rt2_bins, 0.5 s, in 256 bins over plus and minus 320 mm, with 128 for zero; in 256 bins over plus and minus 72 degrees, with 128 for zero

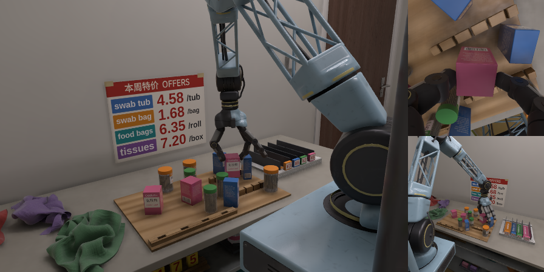R 613 -160 120, -1 -2 -100, -56 -83 2, 46, tips 0 -36 176, 30 113 166, 0 33 178, -30 113 166. Camera -156 552 499, 76 -58 -28, -61 -79 -4

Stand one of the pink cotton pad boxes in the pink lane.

0 125 96 159 128 127 139 202 128 128 128 128 124 130 128 128 128 128 124 130
